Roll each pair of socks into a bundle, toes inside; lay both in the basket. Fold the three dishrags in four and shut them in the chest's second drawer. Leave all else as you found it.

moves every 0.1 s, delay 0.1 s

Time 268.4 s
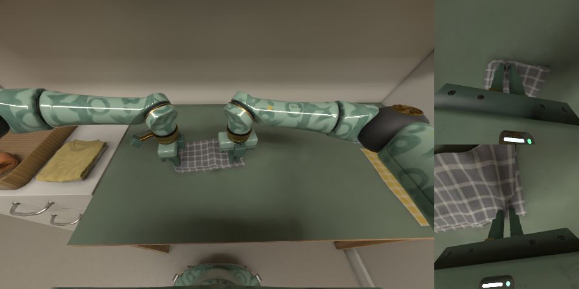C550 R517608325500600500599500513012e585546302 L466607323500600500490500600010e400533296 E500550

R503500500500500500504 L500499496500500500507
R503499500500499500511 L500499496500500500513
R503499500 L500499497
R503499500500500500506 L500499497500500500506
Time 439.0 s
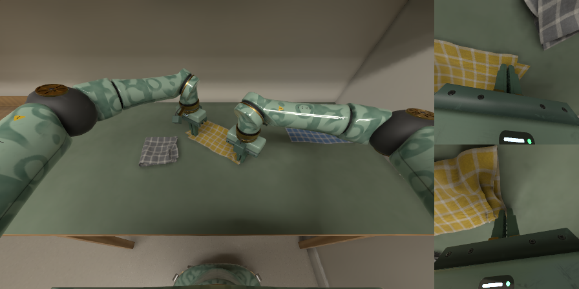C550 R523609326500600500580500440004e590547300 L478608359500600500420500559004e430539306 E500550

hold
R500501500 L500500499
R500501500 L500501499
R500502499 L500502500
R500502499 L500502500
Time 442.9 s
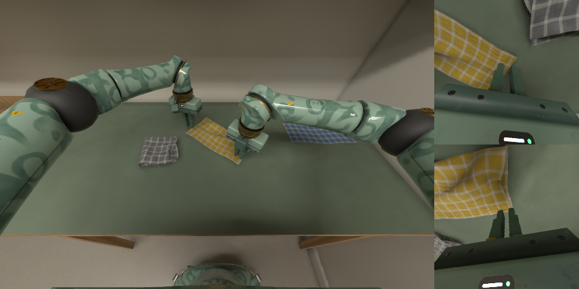C550 R520603327490599505583511445010e593546299 L473601365502600497406502535014e432536306 E500550

R494496501504497507500 L497496494498481500500
R494496501504496507503 L497496494498481500504
R493496501503496507500 L498496495498482500500
R493496500503497507500 L497496495499481500503
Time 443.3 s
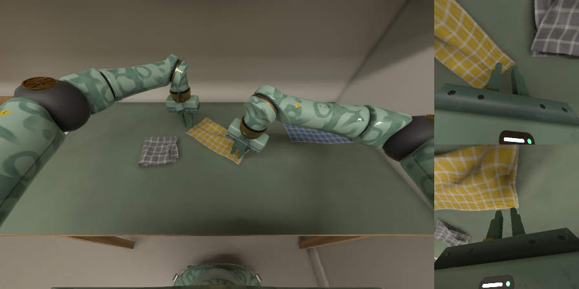C550 R518601327480597509584522450017e596548297 L471600363503600496400503508021e429535306 E500550

R493495500504497507500 L497496495499481499500
R493495500504497507505 L497496495498482499503
R494495501503497507500 L497496495498482500500
R494496501503497507500 L498496495498481500503
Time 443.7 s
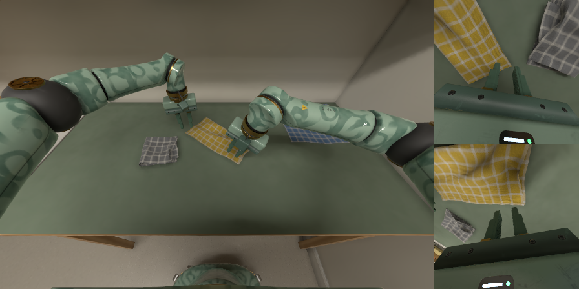C550 R515599328470594513583533455022e598551295 L470599361505600495402504481027e425535305 E500550

R493496500503497507500 L498496495498481500500
R493495500504496507505 L497497495498481500504
R494495500504496507500 L497497495498482500500
R494495501503497508503 L497496495499482499503
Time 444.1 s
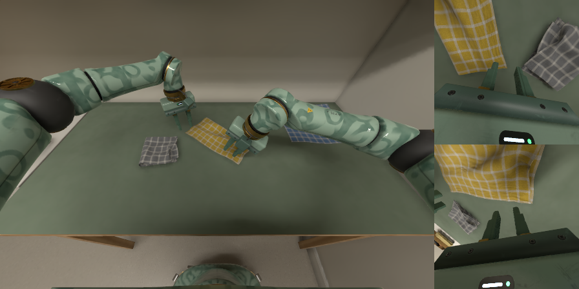C550 R512598328460590516582543461027e600554293 L469597359507600494411503454034e422535305 E500550

R493495500503497508500 L497496495499481499500
R493495500504497507500 L497496495498481500503
R494495500504497507500 L498496495498481500500
R494495500503497507505 L498496495498482500504
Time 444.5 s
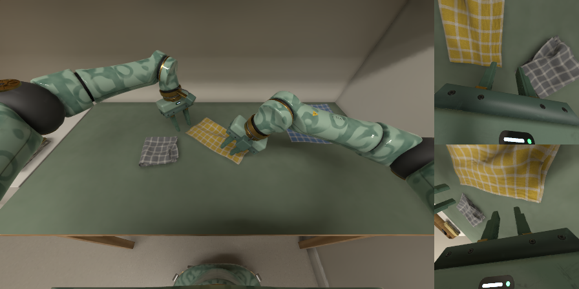C550 R509596328450585518578553467030e603557291 L468596357509599494427503432040e418535304 E500550

R493495500503497507500 L497496495498482500500
R493495500503496507500 L497496495498481499503
R494494500503496507500 L497496495498481499500
R494495500504497507505 L497496495498482500503
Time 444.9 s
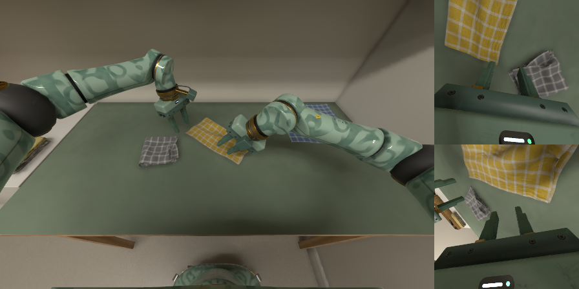C550 R507594329441578518574562474035e604560289 L467594355512599495448502414047e414536302 E500550

R494495500504497507500 L497496496499482500500
R494495500503497507500 L498497496499482500500
L498498497499489500500
R499498500501500502500 L499499498499496500500
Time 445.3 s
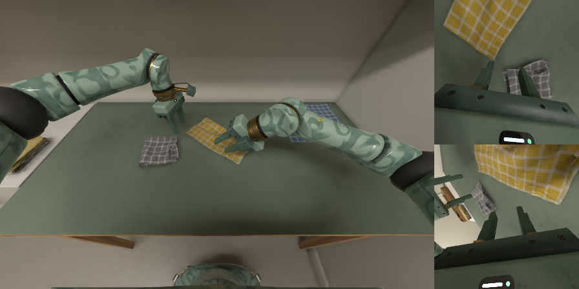C550 R504592329433571519569570480040e605562287 L466593354513599496472500404050e411536301 E500550

R500499500
hold
B500500499
B500500491
B500500475
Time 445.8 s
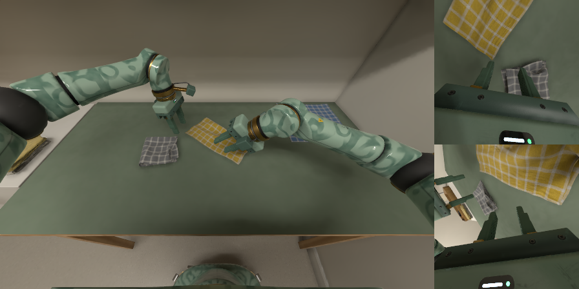C550 R504592329432571520568571480040e605563286 L466593354513599496473500404050e410536301 E500550

B500500458
B500500444
B500500435
B500500432
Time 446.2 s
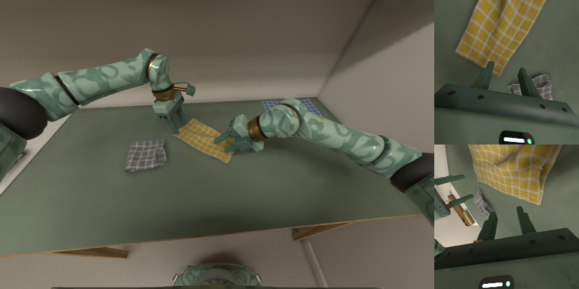C550 R504592329432571520568571480040e605563286 L466593354513599496473500404050e410536301 E500550

B500500433
B500500441
B500500453
B500500469
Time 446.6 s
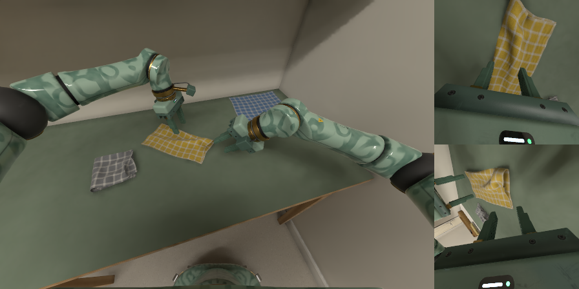C550 R504592329432571520568571480040e605563286 L466593354513599496473500404050e410536301 E500550

B500500485
hold
hold
hold
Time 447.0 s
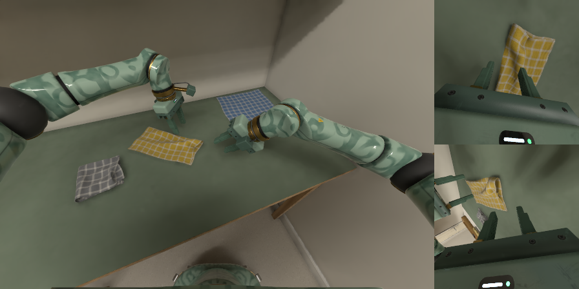C550 R504592329432571520568571480040e605563286 L466593354513599496473500404050e410536301 E500550

hold
L502508498500500500493
L503518498500500500486
L504523497
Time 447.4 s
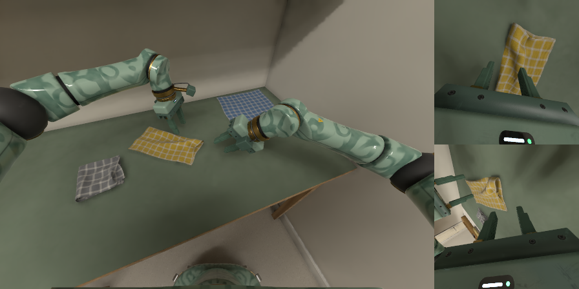C550 R504592329432571520568571480040e605563286 L466594354513599496473500404043e410537301 E500550

L504521498
L503516498
L501511499
L500508499
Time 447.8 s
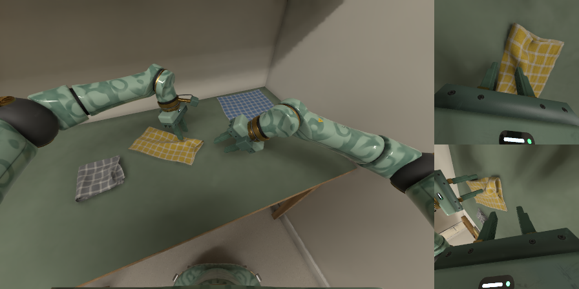C550 R504592329432571520568571480040e605563286 L467603353513599496473500404036e411542301 E500550

L499508499
L500508500
L500508500
L500505499
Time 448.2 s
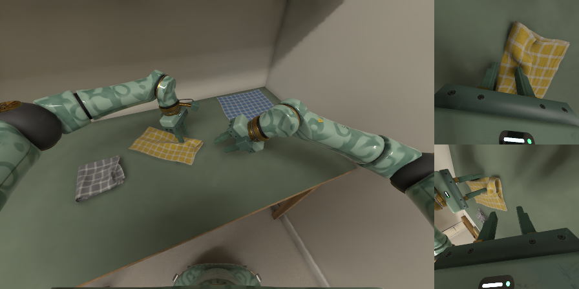C550 R504592329432571520568571480040e605563286 L467607353513599496473500404036e412544301 E500550

hold
hold
hold
hold
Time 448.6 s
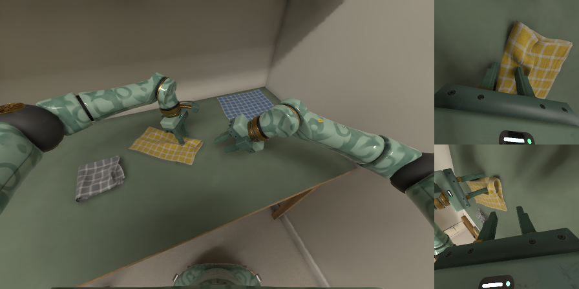C550 R504592329432571520568571480040e605563286 L467608353513599496473500404036e412545301 E500550

hold
L500499500500500500494
hold
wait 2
L500500499501500500494
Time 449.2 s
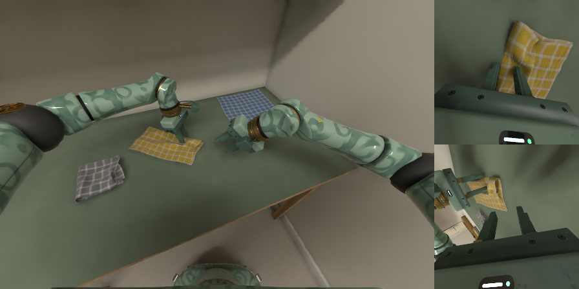C550 R504592329432571520568571480040e605563286 L467608353513599496473500404030e412545301 E500550

hold
L500499499500500500500
L500499500
L500499500500500500494
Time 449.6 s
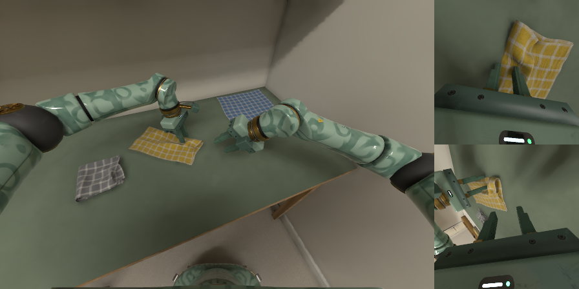C550 R504592329432571520568571480040e605563286 L467608353513599496473500404024e412545301 E500550

hold
hold
hold
L500500499500500500494
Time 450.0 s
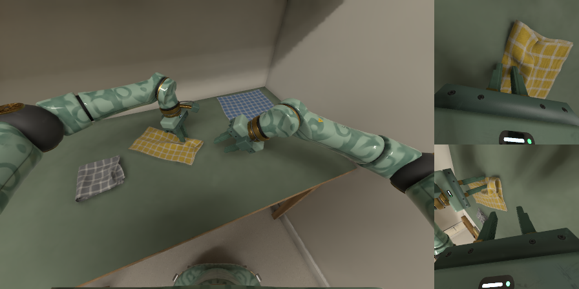C550 R504592329432571520568571480040e605563286 L467608353513599496473500404018e412545301 E500550

hold
hold
L500499500
L500499500500500500496
hold
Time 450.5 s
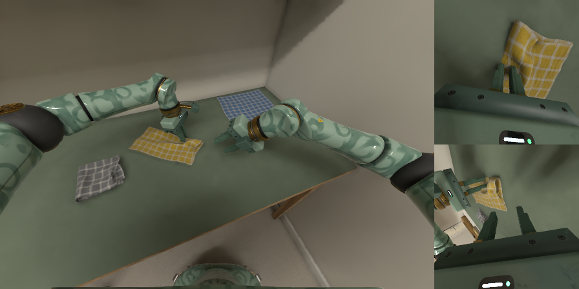C550 R504592329432571520568571480040e605563286 L467608353513599496473500404012e412545301 E500550

hold
hold
L500499499500500500495
hold
hold
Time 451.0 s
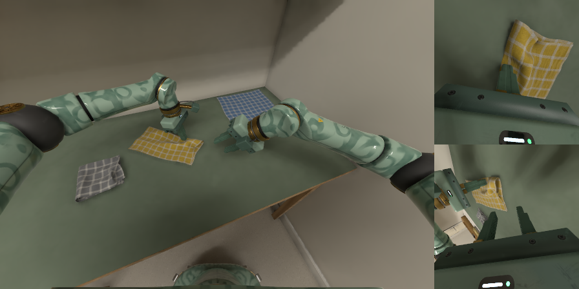C550 R504592329432571520568571480040e605563286 L467608353513599496473500404000e412545301 E500550

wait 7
L500495500500500500510
L500491500500500500521
L501492499
L503496498500500500515
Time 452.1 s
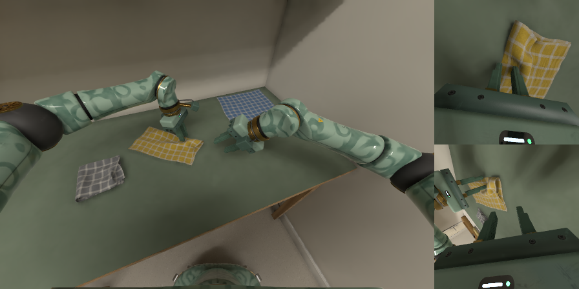C550 R504592329432571520568571480040e605563286 L467606353513599496473500404021e412544301 E500550

L503499498
L503500499
L502502499
L501505499
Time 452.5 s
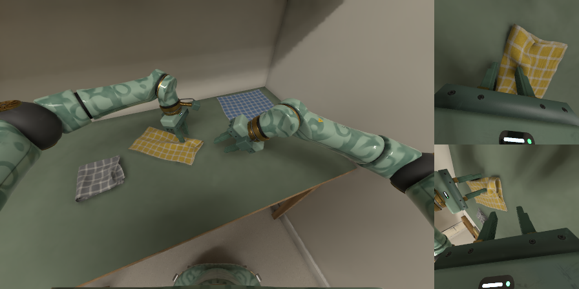C550 R504592329432571520568571480040e605563286 L468606352513599496473500404036e412543301 E500550

L500506499
L500506500
hold
L500501499
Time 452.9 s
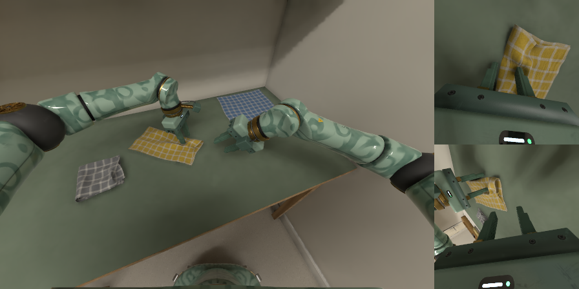C550 R504592329432571520568571480040e605563286 L469608352513599496473500404036e412545301 E500550

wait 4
L500500500
L500501500
hold
L500501499
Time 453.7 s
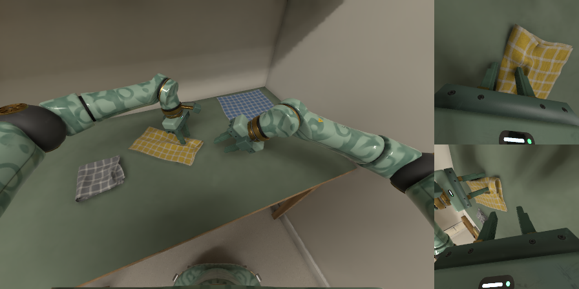C550 R504592329432571520568571480040e605563286 L469609352513599496473500404036e412545301 E500550

hold
L500502500
hold
L500501499
hold
L500501500501500500496
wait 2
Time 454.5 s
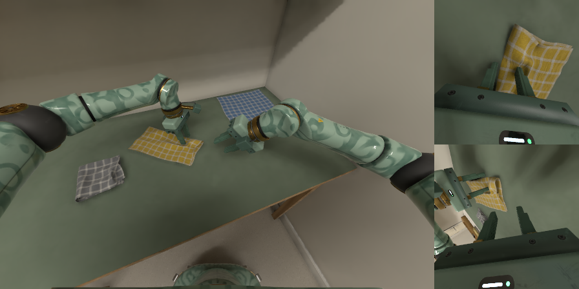C550 R504592329432571520568571480040e605563286 L469609352513599496473500404032e412545301 E500550

L500502500
L500502500500500499495
L500501500
L500501500500500500494
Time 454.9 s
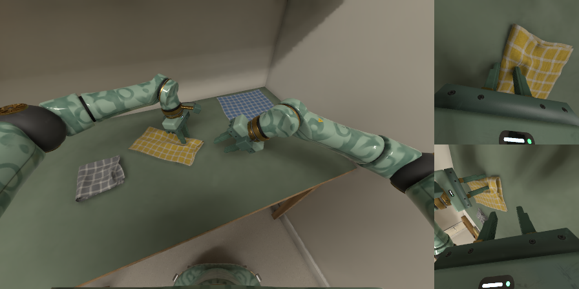C550 R504592329432571520568571480040e605563286 L469609352513599496473500404028e412545301 E500550

hold
L500501500500500500495
hold
L500502499501500500495
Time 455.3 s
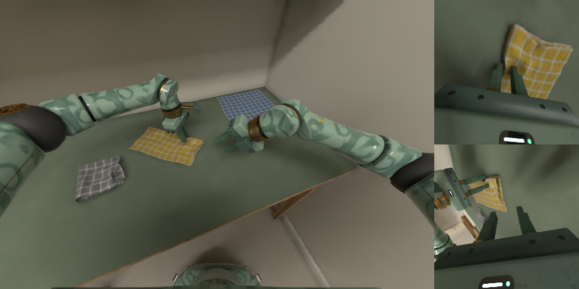C550 R504592329432571520568571480040e605563286 L469609352513599496473500404018e412545301 E500550

hold
L500501499500500500496
hold
L500501499499500500497
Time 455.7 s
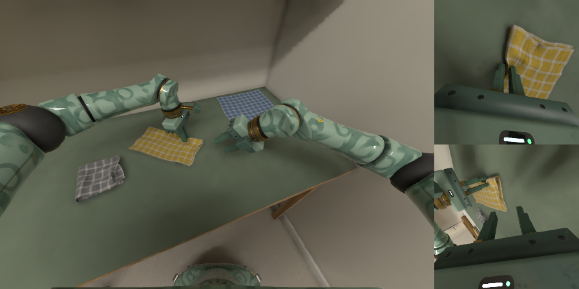C550 R504592329432571520568571480040e605563286 L469609353513599497473501404010e412545301 E500550

hold
L500502498
hold
L500501498
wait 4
L500502499
hold
hold
hold
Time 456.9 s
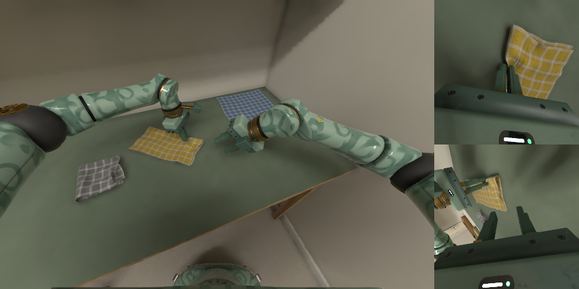C550 R504592329432571520568571480040e605563286 L469609353513599496473500404005e413545301 E500550

hold
L500501498
hold
hold
hold
L500502499
hold
hold
hold
hold
hold
L500501498
hold
hold
hold
L500502499
hold
hold
hold
hold
L500501499
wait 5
L500502498
hold
hold
L500501499
hold
hold
hold
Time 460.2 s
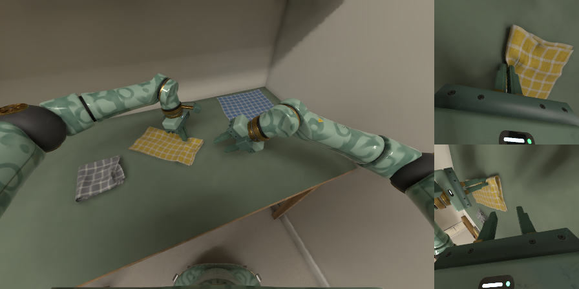C550 R504592329432571520568571480040e605563286 L469609353513599496473500404005e412545301 E500550

hold
L500502499
hold
hold
hold
L500501499
hold
hold
hold
L500502498500500500495
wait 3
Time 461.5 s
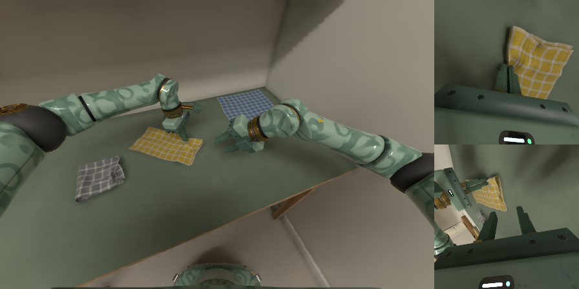C550 R504592329432571520568571480040e605563286 L469609353513599497473501404002e412545301 E500550

hold
L499497499
L499492499
L500488500
L500487500
L500485500
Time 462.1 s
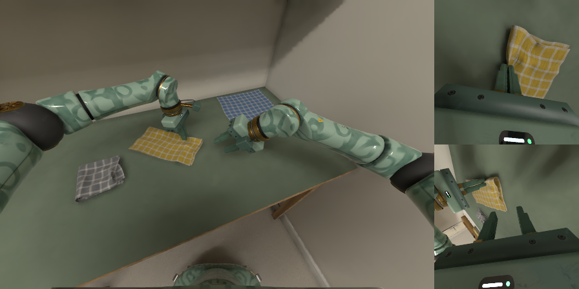C550 R504592329432571520568571480040e605563286 L469606353513599496473500404002e412544301 E500550

L500482500
L501481500
L501481501
L501480501
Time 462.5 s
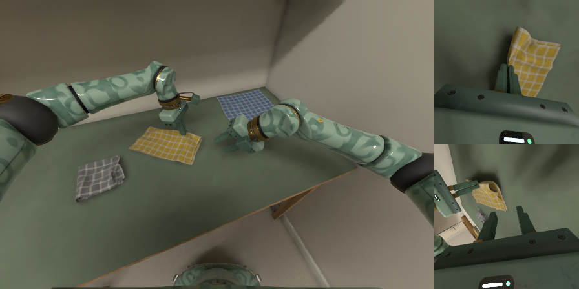C550 R504592329432571520568571480040e605563286 L469599353513599496473500404002e412540301 E500550

L500482500
L500488500
hold
hold
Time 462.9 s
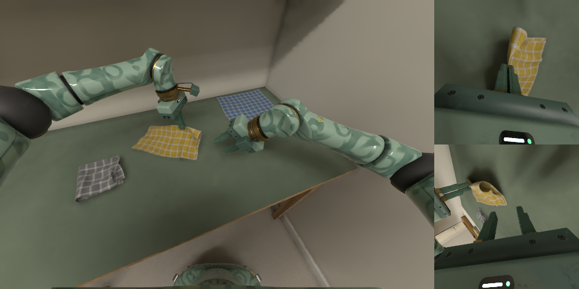C550 R504592329432571520568571480040e605563286 L469593353513599496473500404002e412536302 E500550

hold
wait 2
R495502505505500501500 L500497500
R490505510510499501500 L500495500
R488507512513499501500 L500494501
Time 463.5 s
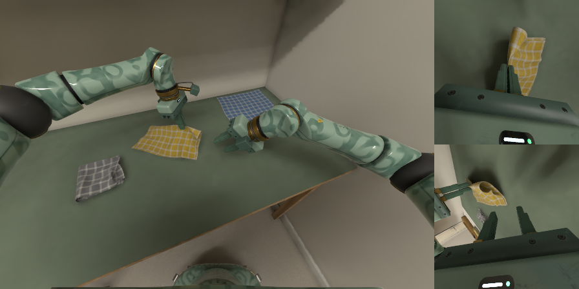C550 R503592330432570522568571482040e605564286 L469592353513599496473500404002e412536302 E500550

R488506512513499501503 L500494501
R488505512513499502500 L501494501
R488506512513499502500 L501494501
R488506512513499501500 L501494500
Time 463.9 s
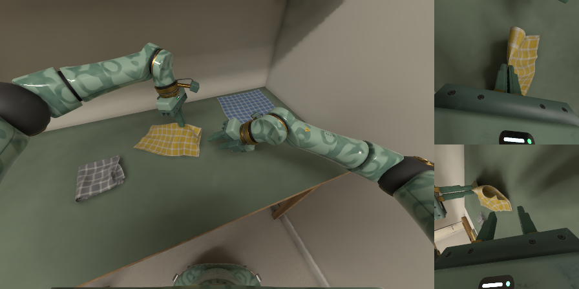C550 R498595335430564532567574497043e601568287 L469590354513599496473500404002e412535302 E500550

R488505512513499501500 L500494500
R488505512513499502500 L500494500
R489505511512500502500 L500495501
R493503507508500501500 L501496500500501500500
